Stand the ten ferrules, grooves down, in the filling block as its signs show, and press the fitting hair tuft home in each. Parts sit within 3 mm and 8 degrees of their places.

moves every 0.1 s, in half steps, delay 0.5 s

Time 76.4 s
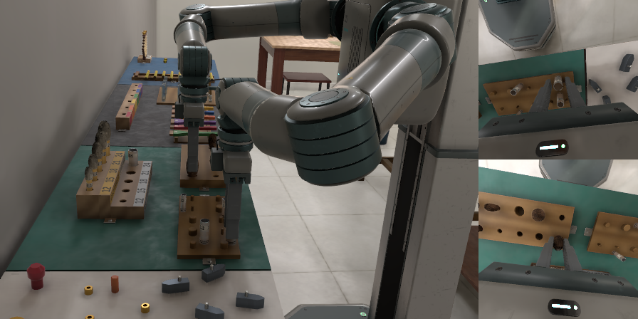C520 R478620555500600500510500400024e474539639 L504622477500600500510500400036e534545398

R436422516
R403426524
R381434528
R369444530
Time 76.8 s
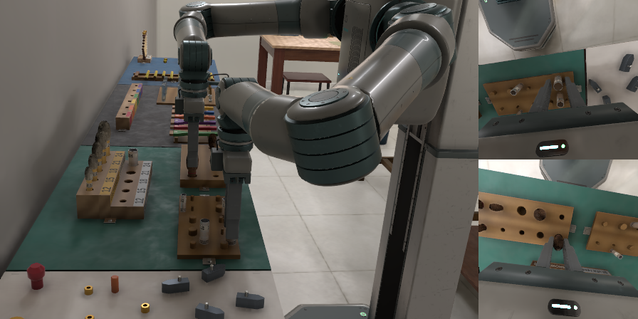C520 R477614555500600500510500400024e474536639 L504622477500600500510500400036e534545398

R370456532
R380470531
R401486525
R434504516
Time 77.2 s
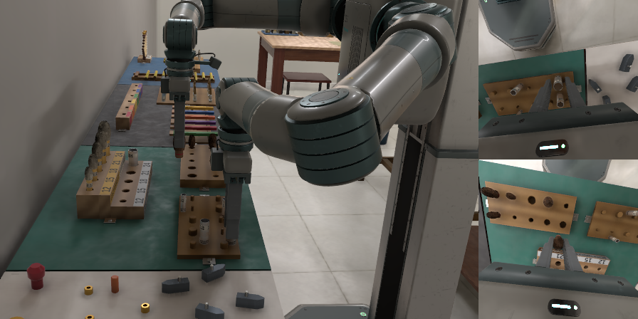C520 R466604558501600500510500400024e474530641 L504621477500600500510500400036e534545398

R465516511
hold
hold
hold
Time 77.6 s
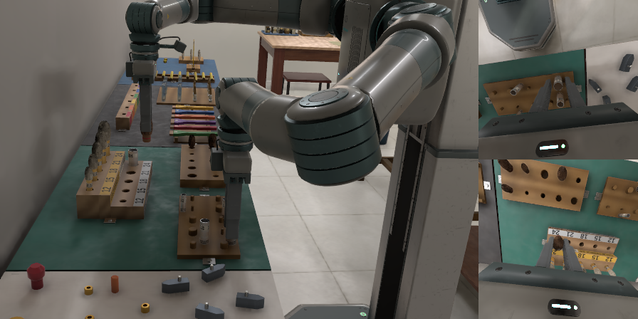C520 R445597562501600500510500400024e474525642 L504621477500600500510500400036e534545398

hold
hold
R500512500
R500526500
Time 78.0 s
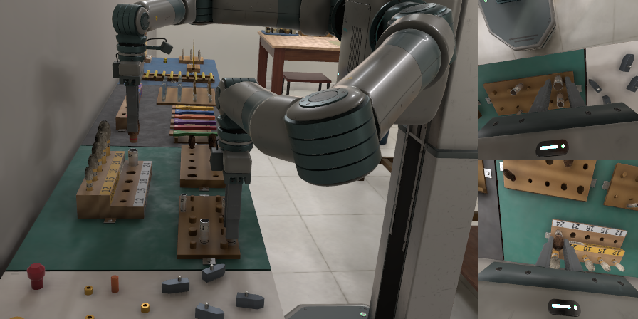C520 R439599564500600500510500400025e474526641 L504621477500600500510500400036e534545398

R500534502
R500534502
R502534502
R502540502
R502546502
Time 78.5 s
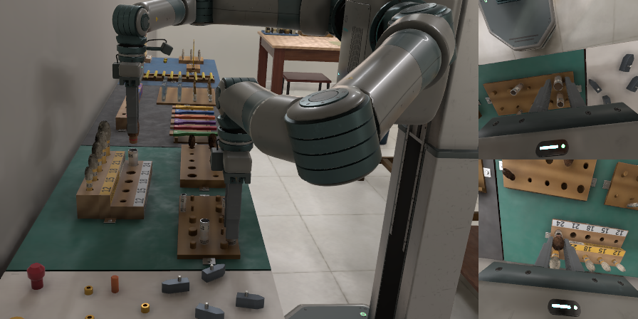C520 R439600564500600500510500400028e474527641 L504621477500600500510500400036e534545398

R500550502
R502538502
R502534502
R500520502
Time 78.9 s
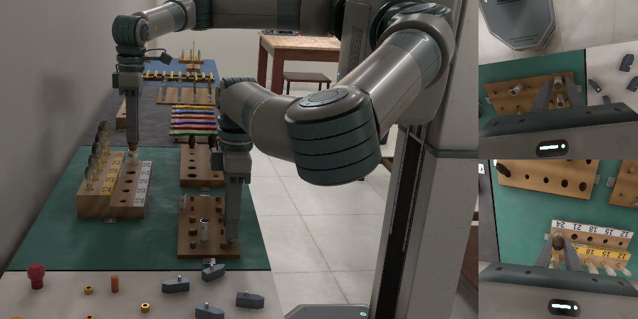C520 R439606564500600500510500400028e474530641 L504621477500600500510500400036e534545398

R503506504
R503504504
Re500496502
hold
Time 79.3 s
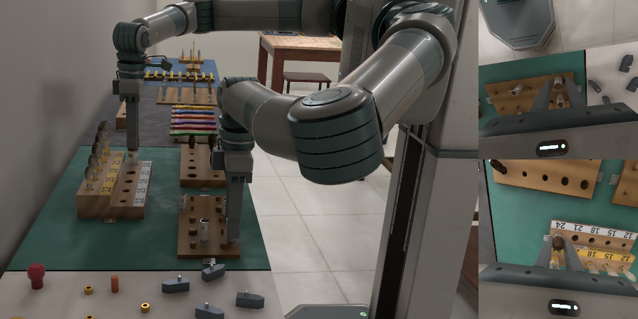C520 R439609564500600500510500400028e474533640 L505621477499600500510500400036e534545398

hold
hold
hold
R502502502500500500511
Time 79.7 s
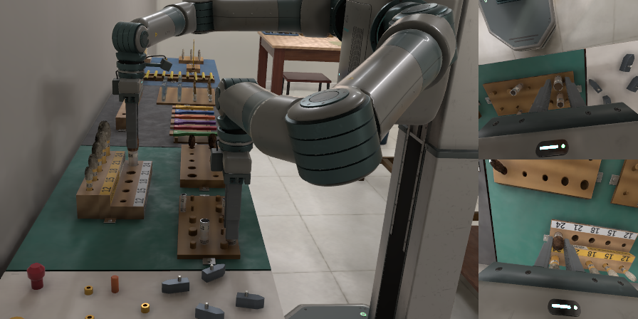C520 R439609564500600500510500400028e474533640 L504622477500600500510500400036e534545398

R502500502500500500514 L502498502500500500464
R502498502
hold
hold
R502494502
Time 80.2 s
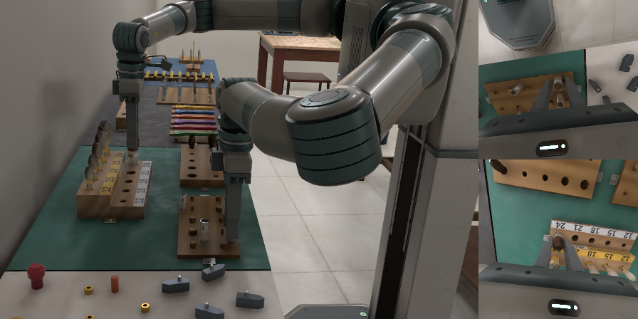C520 R439609564500600500510500401028e474532641 L504621476500600500510500400036e534545398

R500488502 L500490502
R500474502 L500480502
R500454502 L500462502
R504438501 L499450504
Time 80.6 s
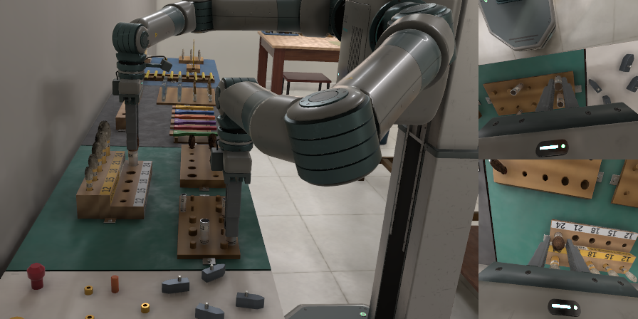C520 R439610564500600500510500401042e474532641 L504621477500600500510500400020e534545398

R521438504 L480444526
R544448506 L457448553
R563466511 L433460580
R576482512 L418472597e388494584
